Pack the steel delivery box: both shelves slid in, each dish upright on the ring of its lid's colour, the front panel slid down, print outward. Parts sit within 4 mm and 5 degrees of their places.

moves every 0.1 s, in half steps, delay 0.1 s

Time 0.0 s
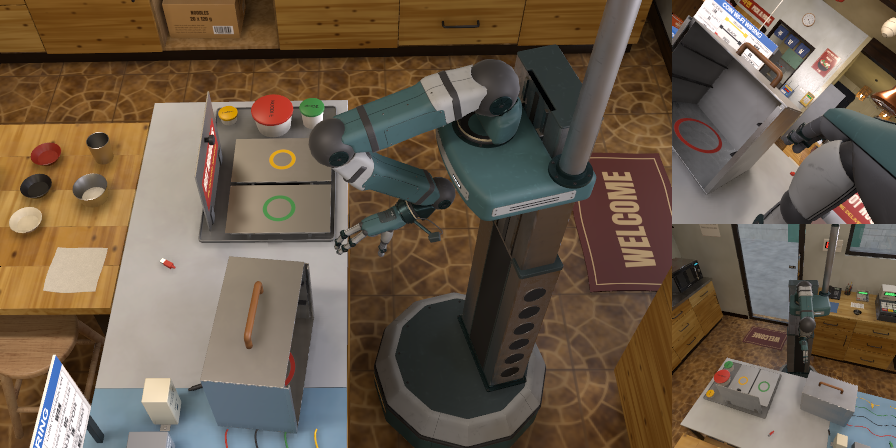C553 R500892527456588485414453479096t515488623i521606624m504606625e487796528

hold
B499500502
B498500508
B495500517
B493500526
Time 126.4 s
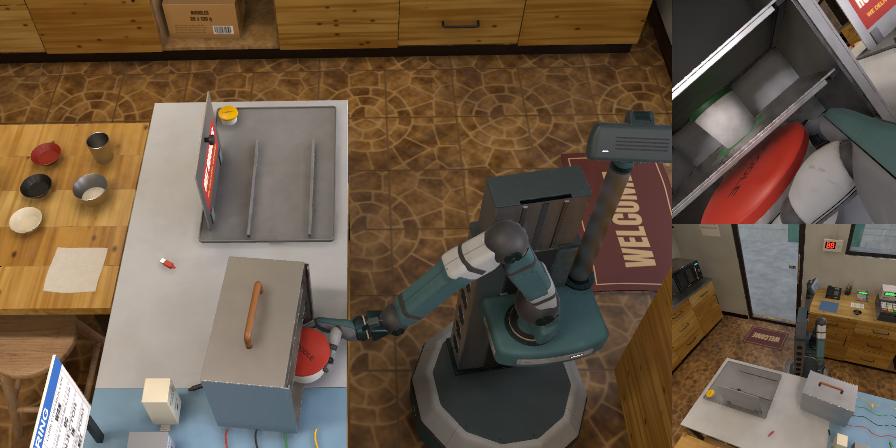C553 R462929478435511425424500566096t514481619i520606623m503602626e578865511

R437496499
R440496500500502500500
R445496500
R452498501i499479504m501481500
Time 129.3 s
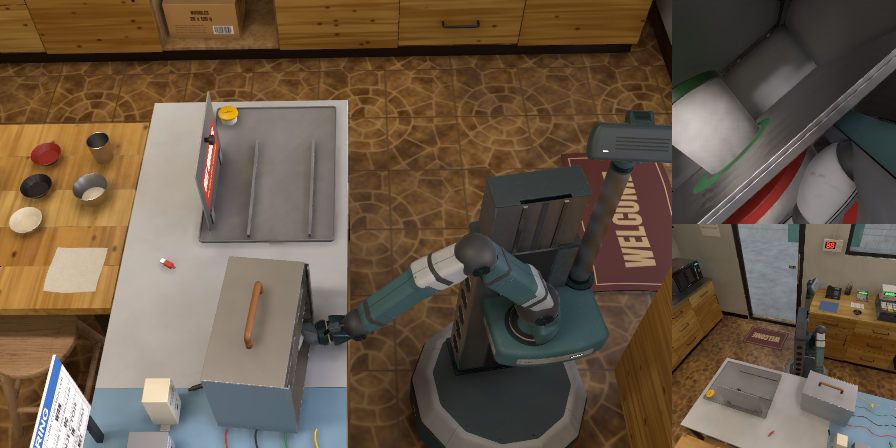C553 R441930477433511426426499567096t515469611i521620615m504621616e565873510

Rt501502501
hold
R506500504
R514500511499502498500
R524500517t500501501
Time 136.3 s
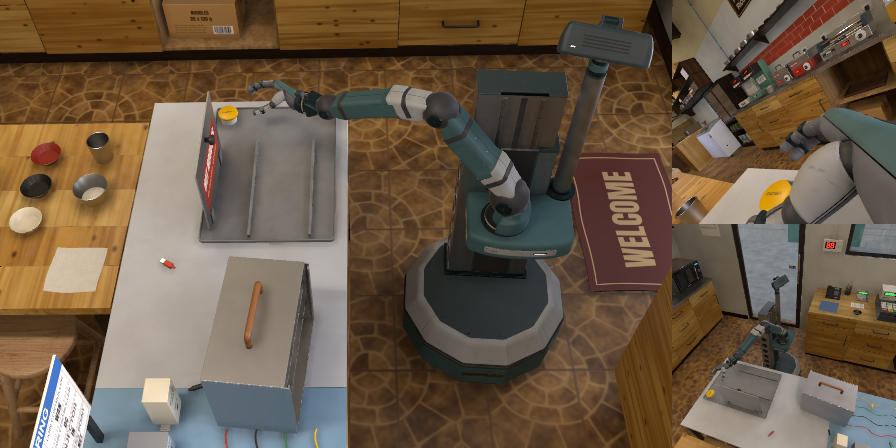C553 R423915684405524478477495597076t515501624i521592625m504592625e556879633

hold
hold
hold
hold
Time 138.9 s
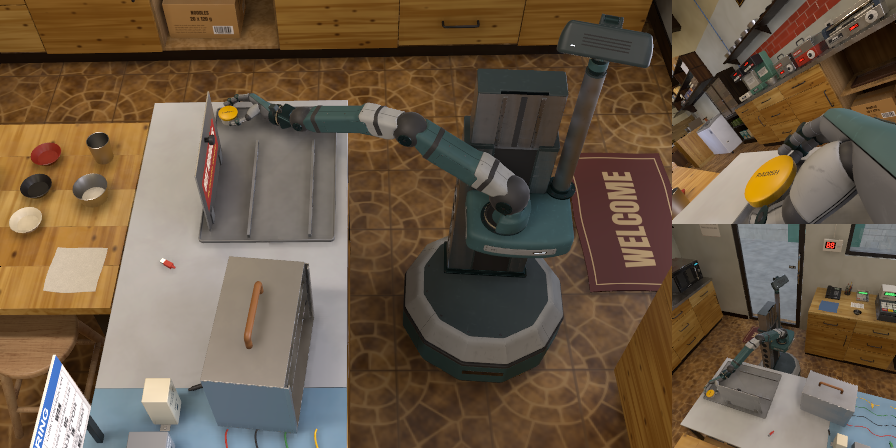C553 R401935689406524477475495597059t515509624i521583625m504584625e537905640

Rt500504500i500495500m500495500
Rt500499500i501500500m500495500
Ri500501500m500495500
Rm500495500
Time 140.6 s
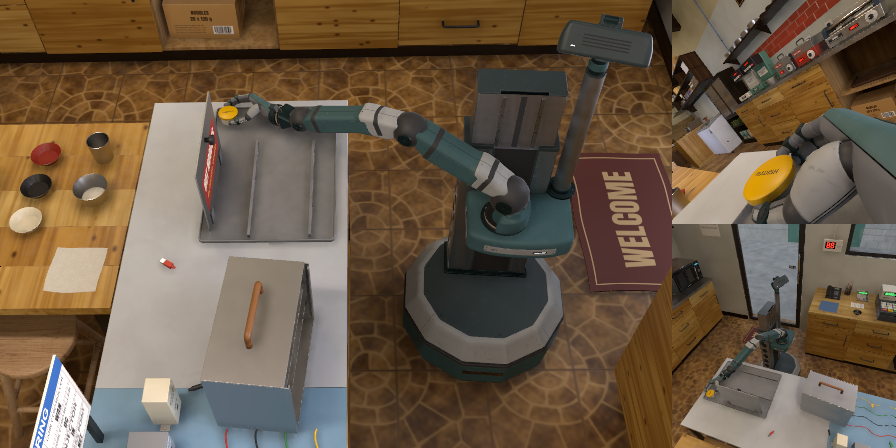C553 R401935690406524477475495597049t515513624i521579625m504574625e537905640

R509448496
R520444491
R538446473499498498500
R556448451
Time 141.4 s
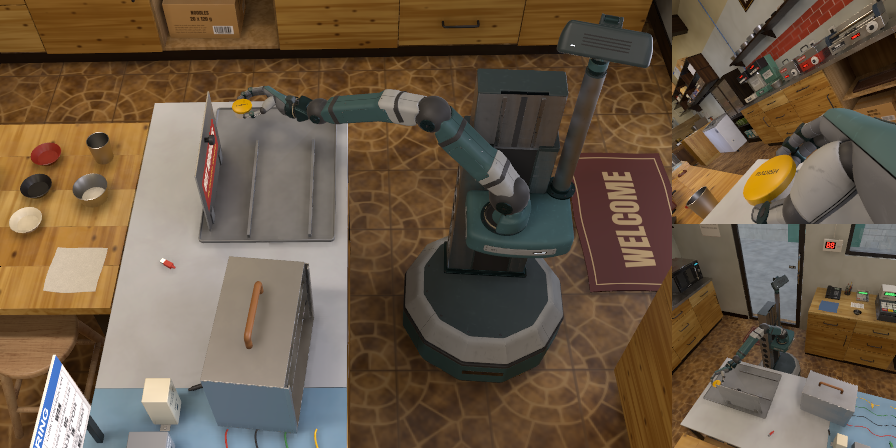C553 R419916675406524474472495596049t515513624i521579625m504574625e556877629

R573480421499492498500
R573482421499492498500
R571482422499492498500
R570480420502490499500
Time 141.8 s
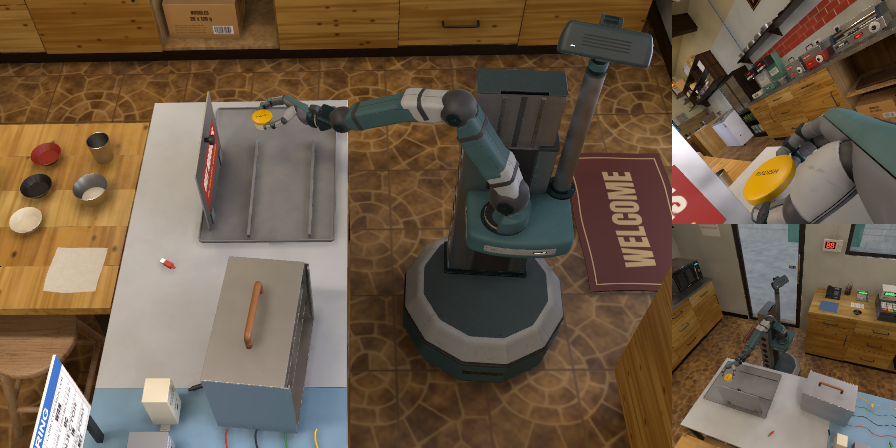C553 R436912659408524469467496594049t515513624i521579625m504574625e571866621

R572480419502490499500
R572480419500490500500
R572480419499490498500
R573480421499490498500
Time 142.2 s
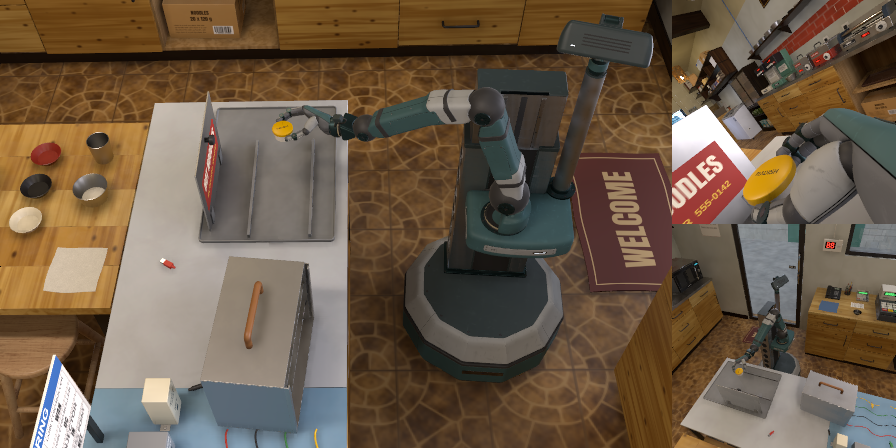C553 R452908643410524464461495592049t515513624i521579625m504574625e589859614

R573482421500488500500
R572482419500488500500
R572480419500486500500
R571480422499486498500
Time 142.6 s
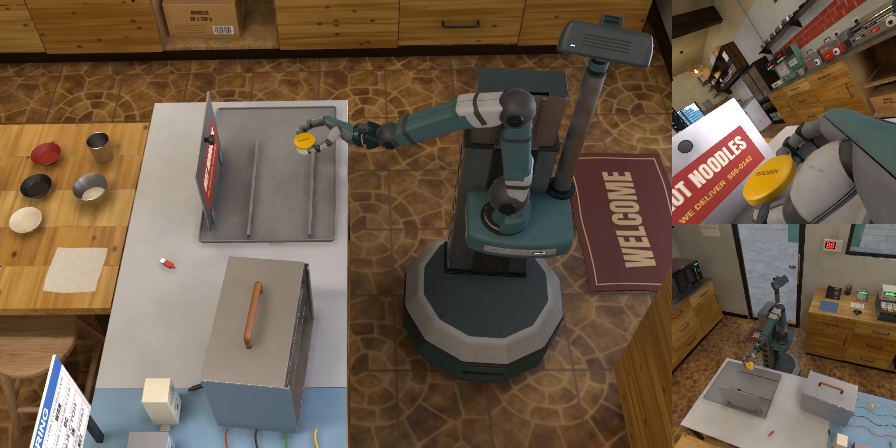C553 R468904627413524457454495589049t515513624i521579625m504574625e607857609

R564482430499486498500
R551486440500488500500
R528492462500492500500
R509496482
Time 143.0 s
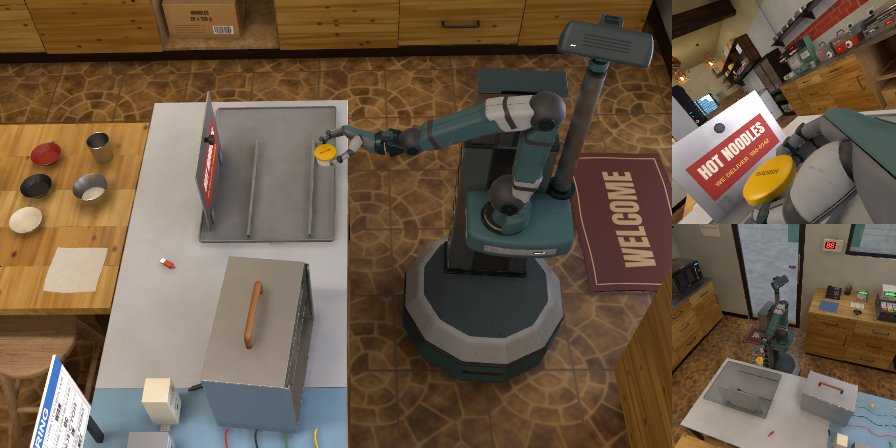C553 R481901614417524450447495585049t515513624i521579625m504574625e621858607

hold
hold
hold
hold
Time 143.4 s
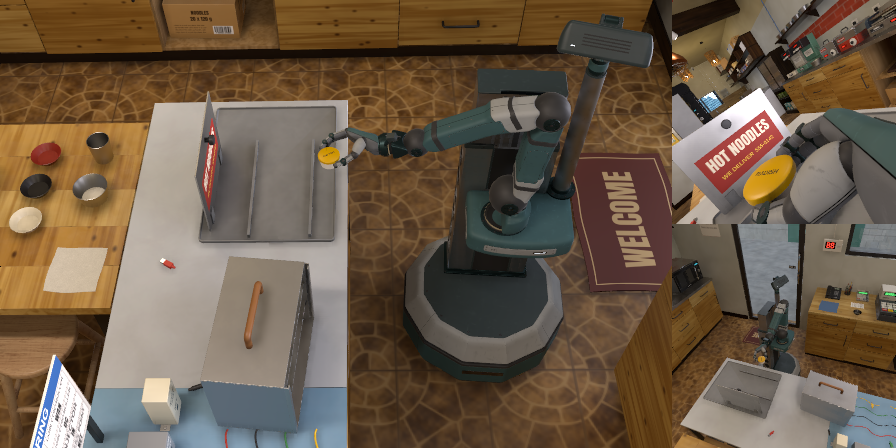C553 R481900613417524449446496584049t515513624i521579625m504574625e621858608

B502500501
R500500500 B510500505
B521500509
B532500514
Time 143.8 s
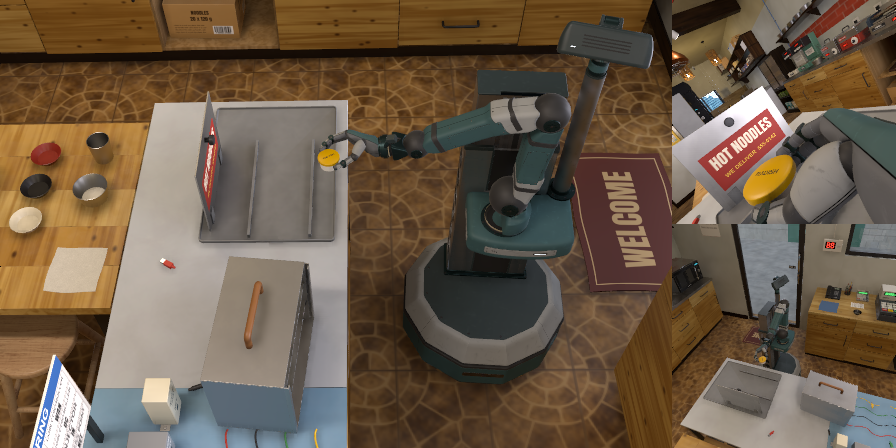C553 R481900607418524448445496584049t515513624i521579625m504574625e621858603

B541501518
B550501522
R501500497t502511499m499497500 B557501523
B562501526
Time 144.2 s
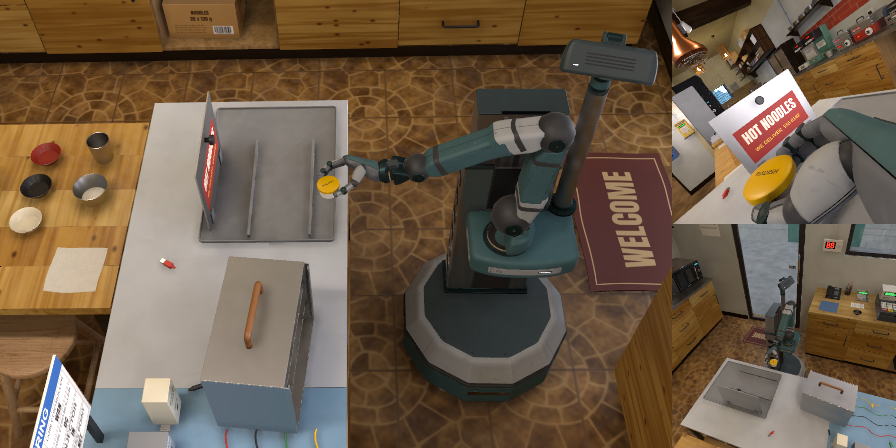C553 R481901579421524443440496580049t516513624i521579625m504574625e621858584

B566502528
B568502529
B568502528
B565502527
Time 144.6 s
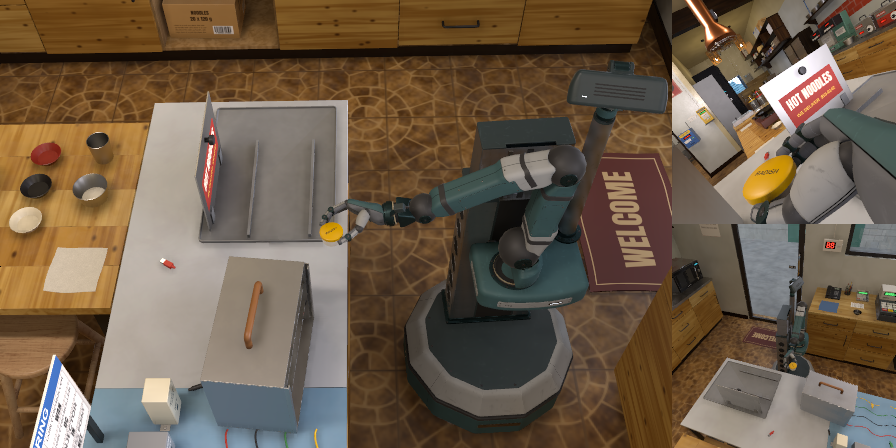C553 R484901539427524436434496575049t516513624i521579625m503574625e623858556

B562502525
B556501522
B549501519
B540501517
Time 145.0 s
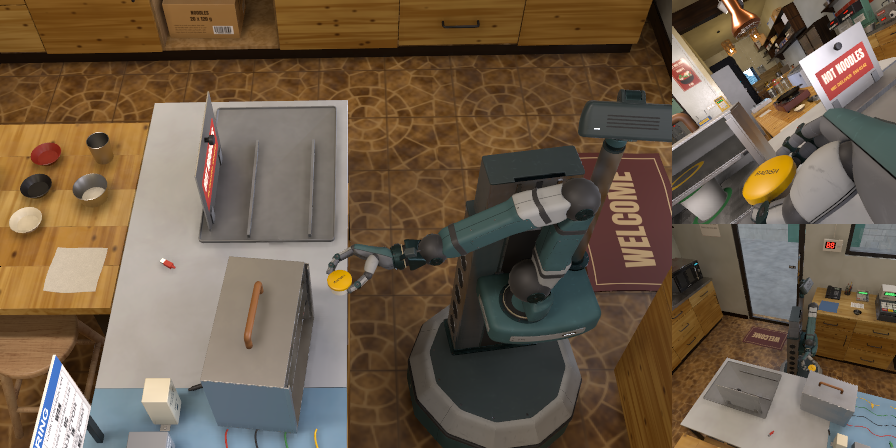C553 R489901506431524431429495570049t516513624i521579625m503574625e627858533

R499500503 B530501513
B519500507
B509500502
hold
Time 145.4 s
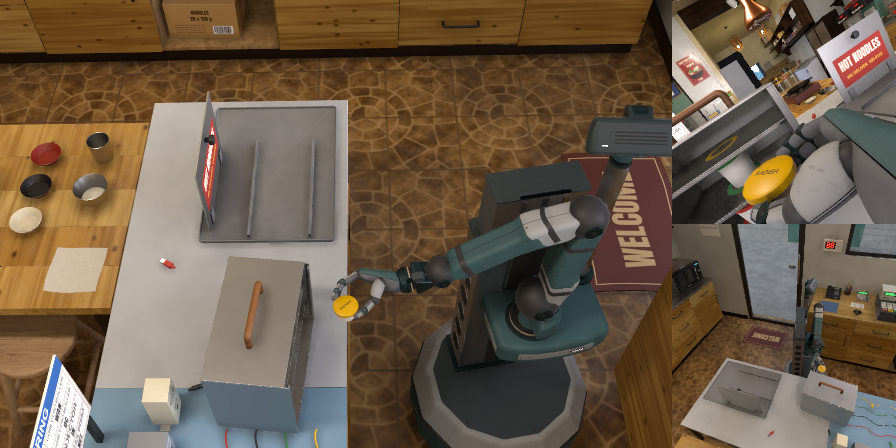C553 R492901494433524430427495568049t516513624i521579625m503574625e628858524

Rt500511499
hold
hold
R481484483495498503500
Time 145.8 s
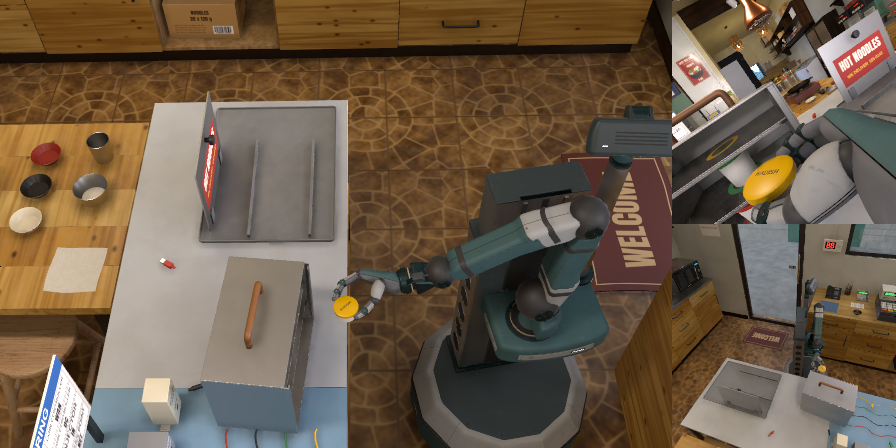C553 R492901494433524430427496568049t516513624i521579625m503574625e628858524

R462466463492494506500
R446454448488492508500
R439448442486492509500
R435458451486494509500
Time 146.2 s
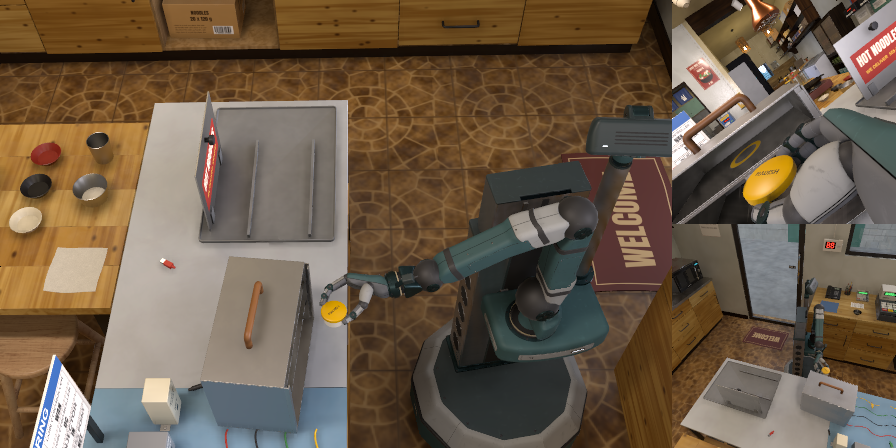C553 R481891484436515425424497565049t515513624i521579625m503574625e618857523

R432474468488498508500
R432488483491500509500
R433498494493502508500
R433502499
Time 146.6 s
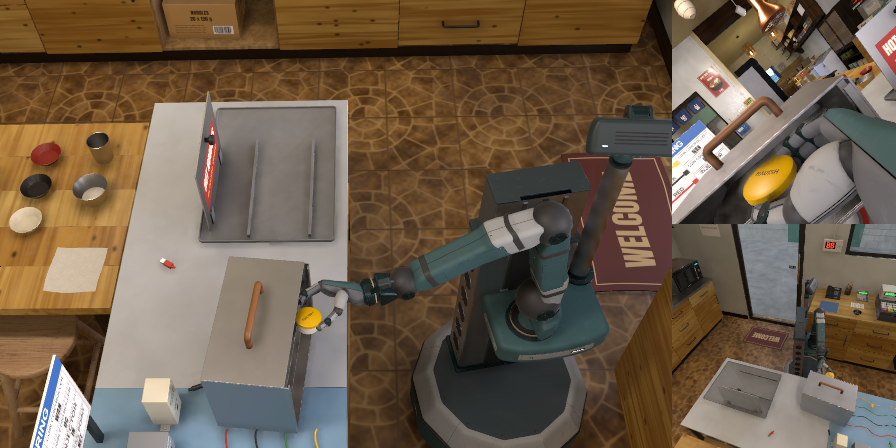C553 R467888479436506424423497564049t515513624i521579625m503574625e603858519

R433502499496502502500
R435502498500502500500
R437502497
R441500497502502499500
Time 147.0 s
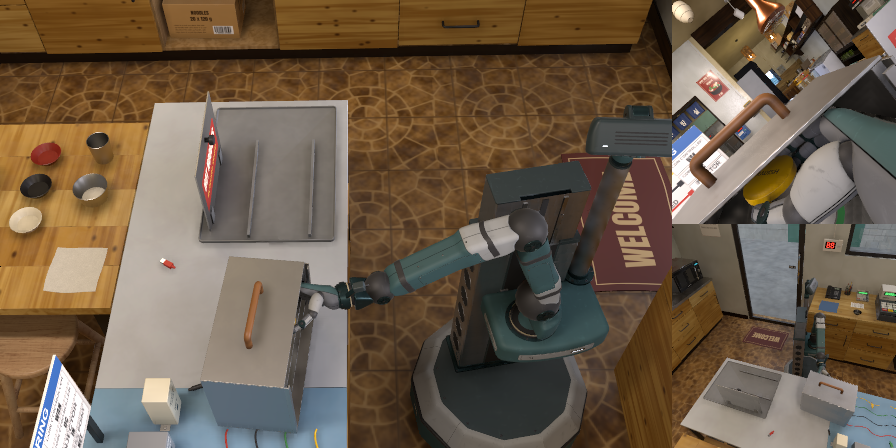C553 R452888478435506424424498565049t515513624i521579625m503574625e590861517

R445500497503502496500
R453502498
R464504499502500499500
R480506501
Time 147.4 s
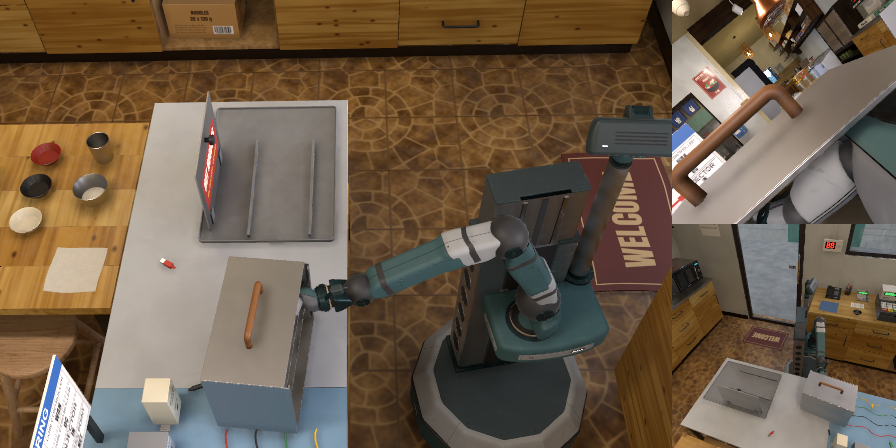C553 R442889477435508425424498565049t515513624i521579625m503574625e581864515

R494508501500500500500
R499506503
hold
hold
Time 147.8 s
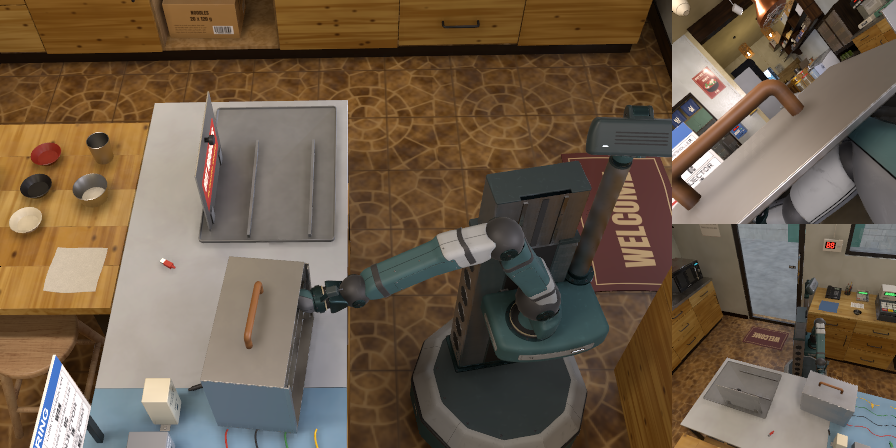C553 R441890477434508425425498566049t516513624i522579625m503574625e580865515

hold
Rt499506500i500497500m500499500
Rt499500500i499500500m500499500
Rt500498500i500502500m500502500
R500502500t500496500i500504500m500505500
Rt500490500i500510500m500516500
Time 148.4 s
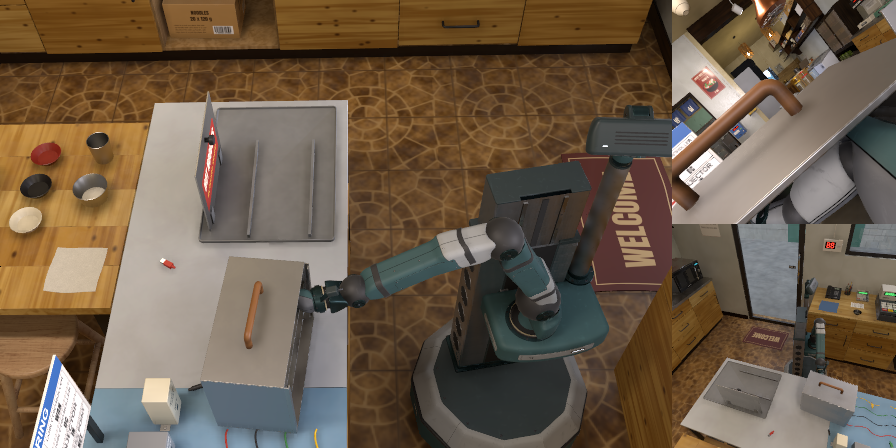C553 R441890477434508425425498566052t516510624i521581625m503575625e580865515

Rt500490500m500515500
Rt500494500
Rt499500500m501503500
Rt500502500
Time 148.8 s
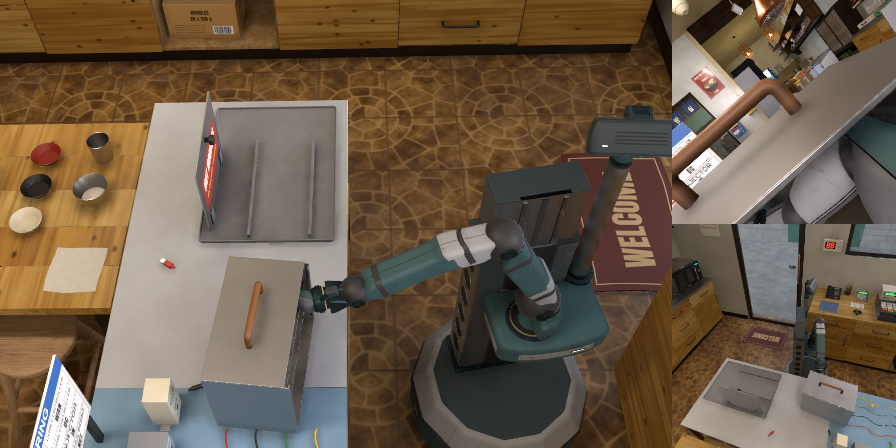C553 R441890477434508425425498566073t515502625i521590625m504590625e580865515

Rt500502500
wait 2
R503498501
R509496505
R519494511500502500500
R530494517
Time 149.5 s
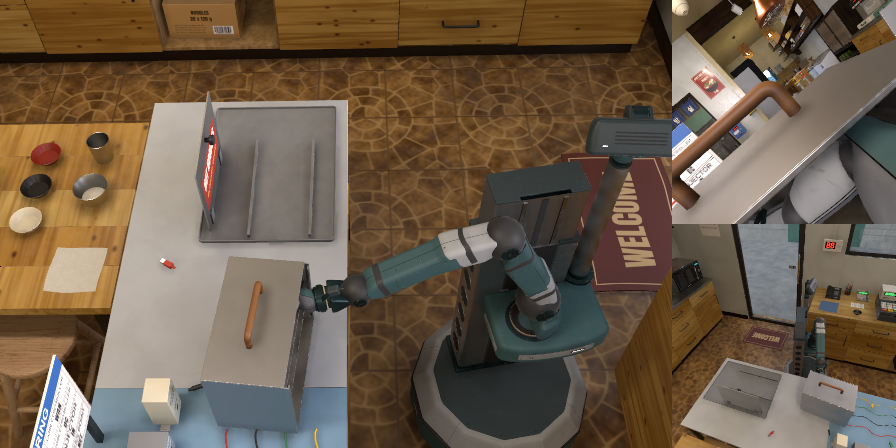C553 R443889478434508425425498566072t515503624i521590625m504590626e582864516

R543496515
R553498510
R564500500500498500500
R574500489500496500500
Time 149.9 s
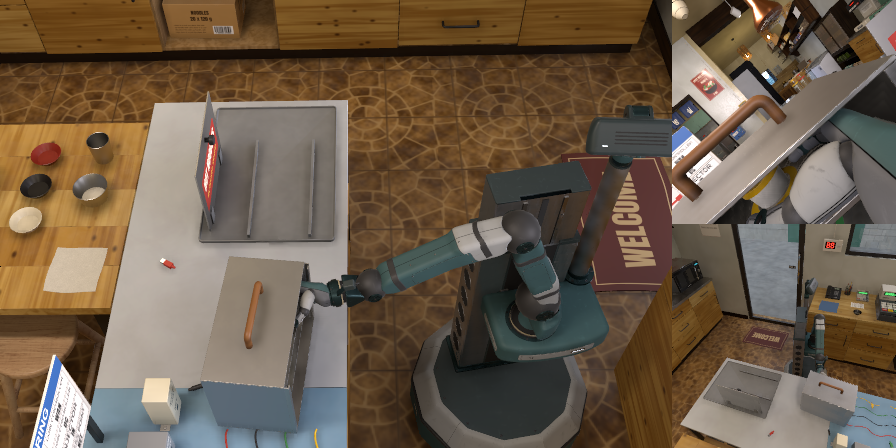C553 R454889481434508425425498566072t515503624i521590625m504590626e592860518

R584502480500494500500
R591506477500492500500
R589512478502492499500
R578518483502492499500
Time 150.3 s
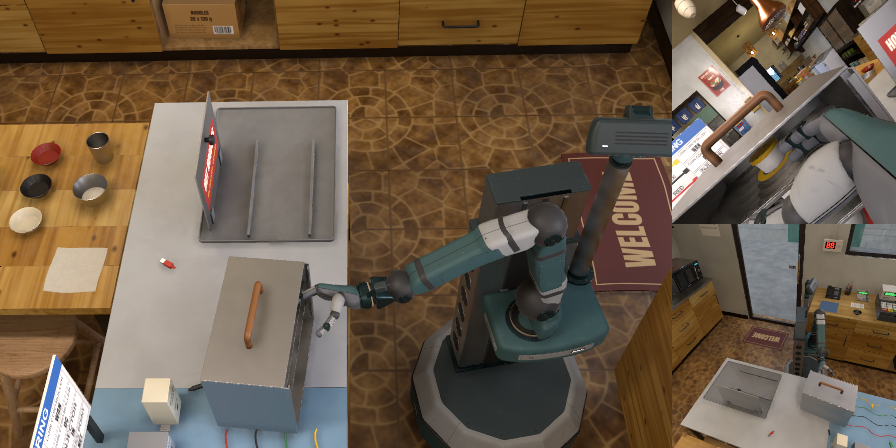C553 R473890477438508422422497562072t515503624i521590625m504590626e608857520

R554518488
R526510490
hold
hold
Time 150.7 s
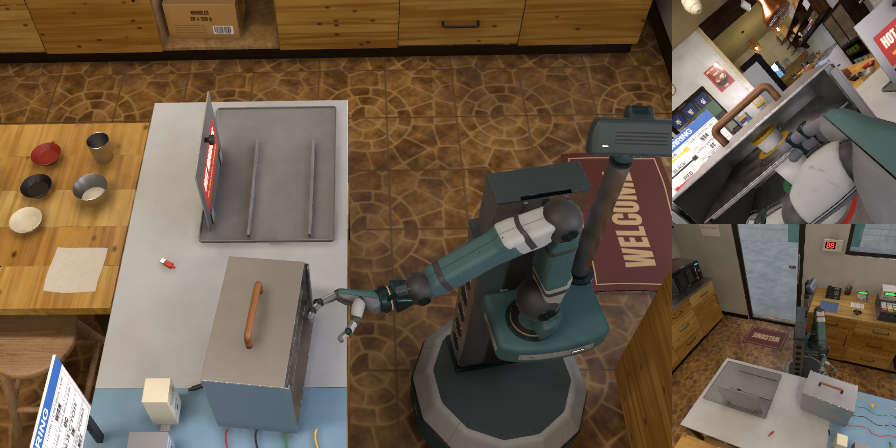C553 R480892476440508421420497560072t515503624i521590625m504590626e613857522

hold
R504490498509500505500t500501500i500499500m500499500
R507480497520498510500
R510472493528498513500
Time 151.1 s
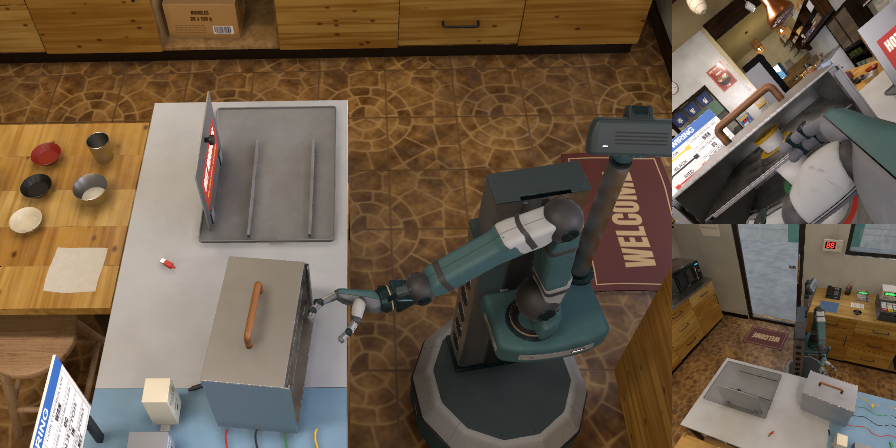C553 R481891475440512421420490559071t515504624i521590625m504590626e614857522

R509468491534498515500
R506468493535498517500
R503466492535498517500
R500468491535498517500
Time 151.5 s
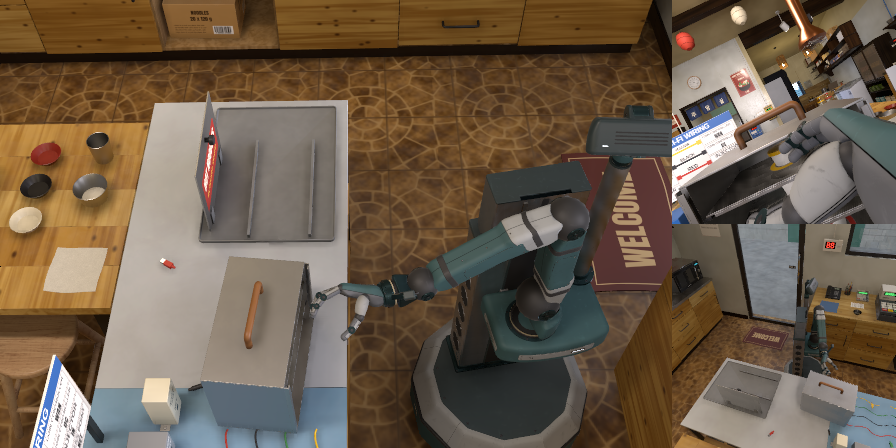C553 R482884474439525425422467553071t515504624i521589625m504589626e617857523

R498468490535500517500
R491468491535500517500
R487468491535500517500
R485470492535500517500
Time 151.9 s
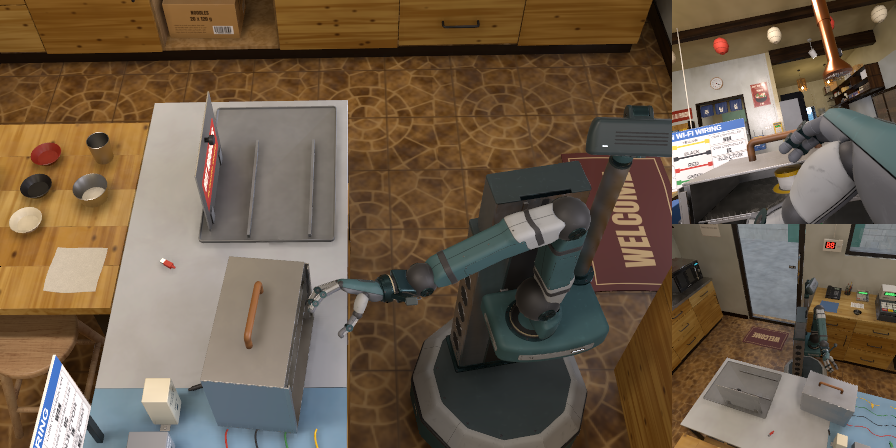C553 R480878472435535433428445541071t515504624i521589625m504589626e617857523

R480470492535502517500
R476468491535502517500
R472470491535502517500
R470470492535502517500
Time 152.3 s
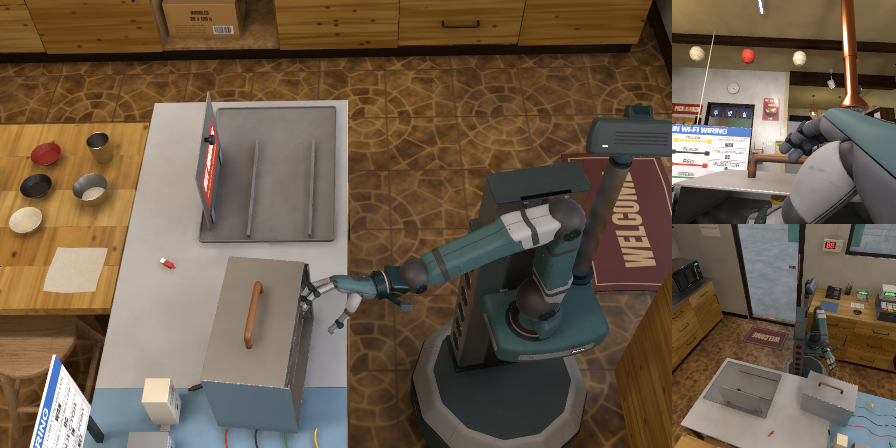C553 R475872471429543444436427525071t515504624i521589625m504589626e613857522

R468470493534504515500
R465472492534504515500
R463474493535504517500
R462474494535504517500
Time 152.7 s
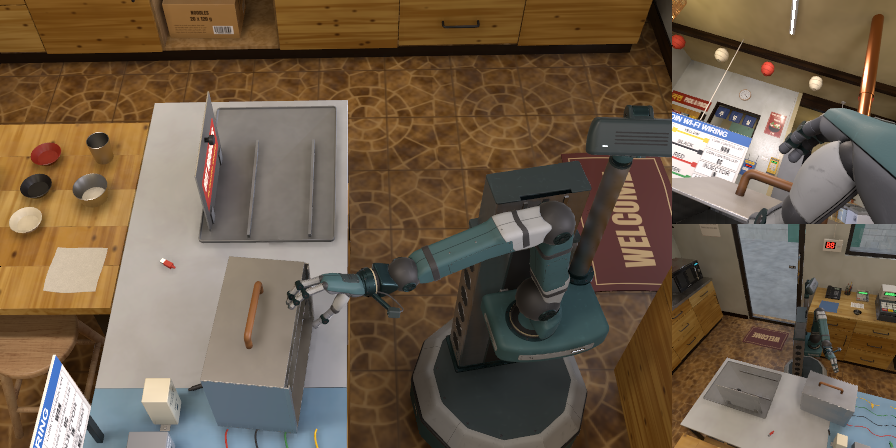C553 R467866470422547458446416506071t515504624i521589625m504589626e606857520

R462476494535504517500
R466480494530504517500
R473484495525504515500
R485490496513502509500
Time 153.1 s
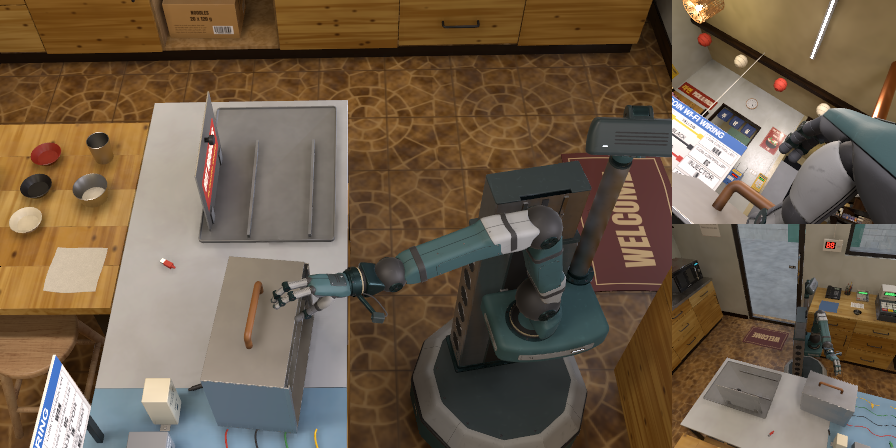C553 R460861469416546472455411488071t515504624i521589625m504589626e600858517

hold
R500500500500500500500
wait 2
B499500499
B493500493
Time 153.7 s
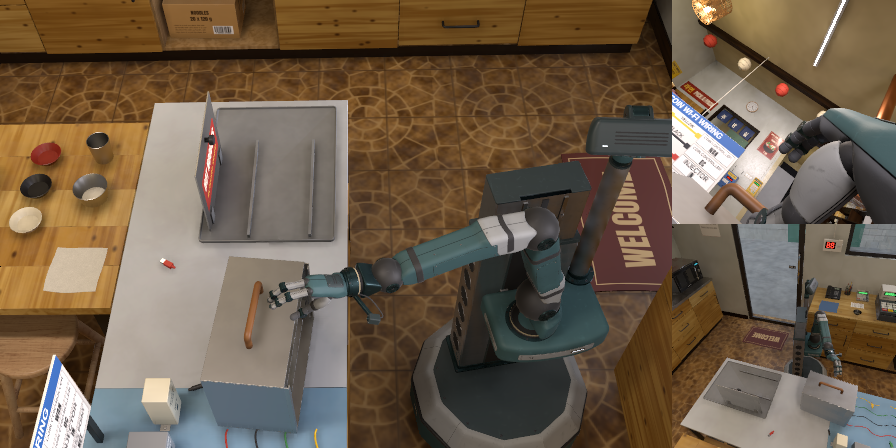C553 R459861469415546473457411486071t515504624i521589625m504589626e599859517

B482500481
R498500505 B469501467
R498500505 B457502455
B448503446
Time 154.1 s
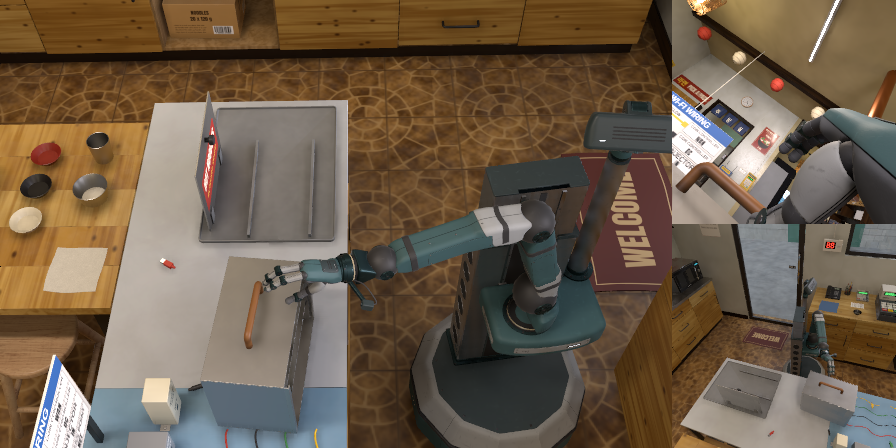C553 R453861489413546479456411489071t515504624i521589625m504589626e596859531

R499498503 B441503441
R501498502500500500500 B437504437
B436504435
B439504438
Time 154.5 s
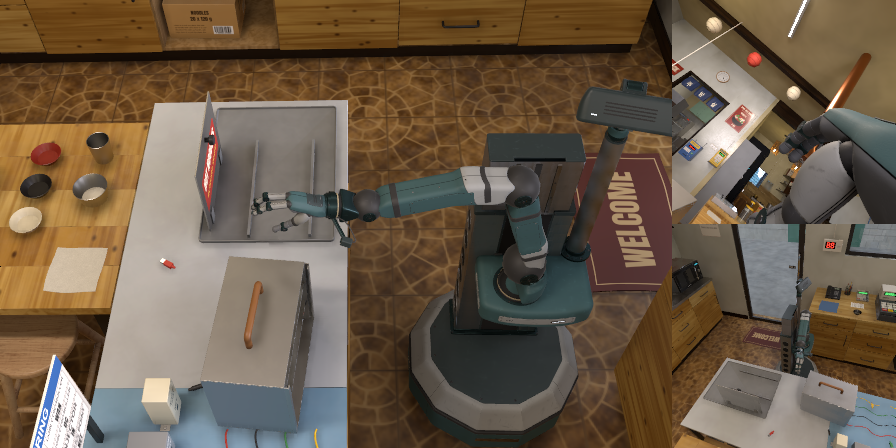C553 R445861545411546495454411498071t515504624i521589625m504589626e593859560

B443503444
B451502452
B462502462
B474501473
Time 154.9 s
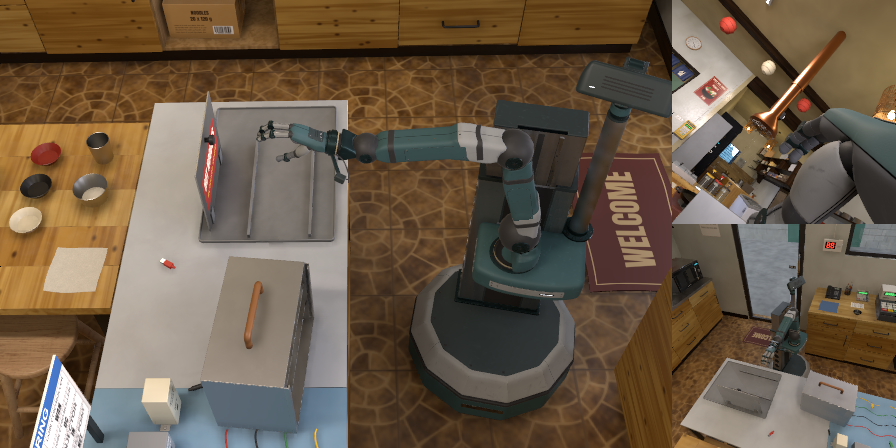C553 R447861595412546509455411505071t515504624i521589625m504589626e595859584

R500500496 B487500488
R500500496
hold
hold
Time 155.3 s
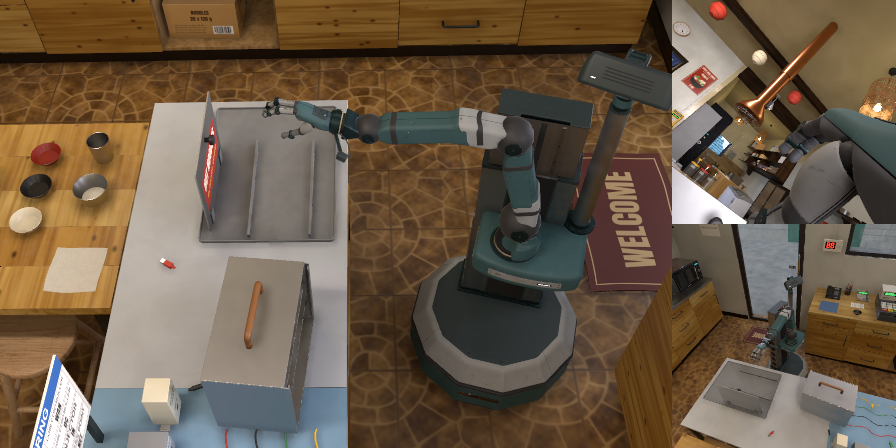C553 R448861604412546512455411506071t515504624i521589625m504589626e595859587

hold
hold
R478514506 B500500500
R453528513
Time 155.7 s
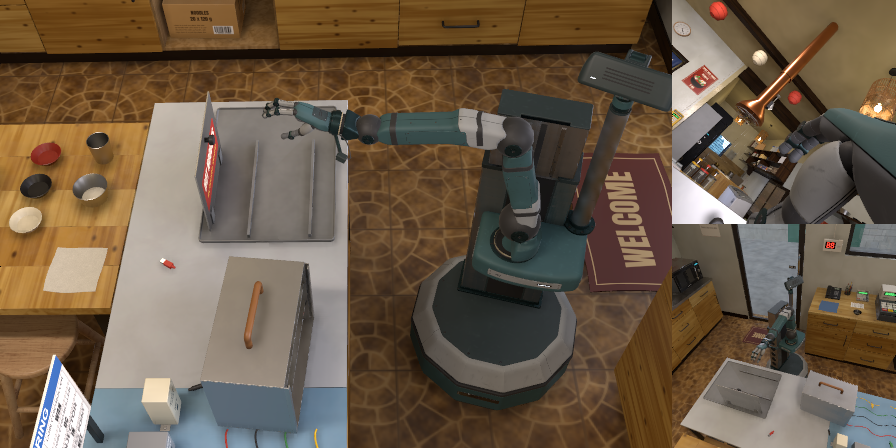C553 R448861604412546512455411506071t515504624i521589625m504589626e594859588

R432542521500502500500
R425548524
R421550524500502500500
R418552523
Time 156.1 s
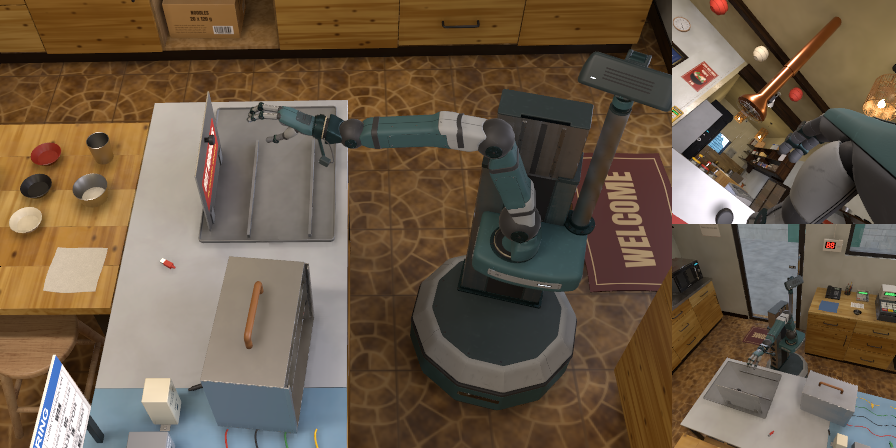C553 R433870609412546514454411507071t515504624i521589625m504589626e578864590

R419550525501502502500
R419550525
R421546524
R422540522
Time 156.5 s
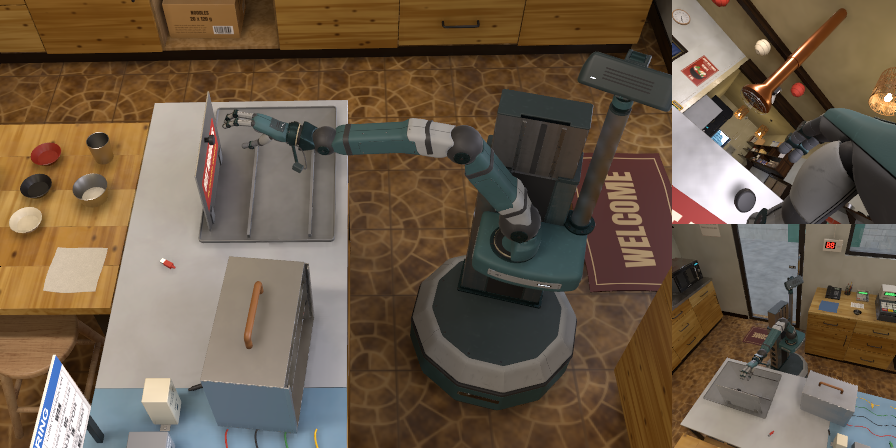C553 R416881614413546515454411508070t515504624i521589625m504589626e560875594

R429526518
R437512517501500502500
R451504512
R462506509
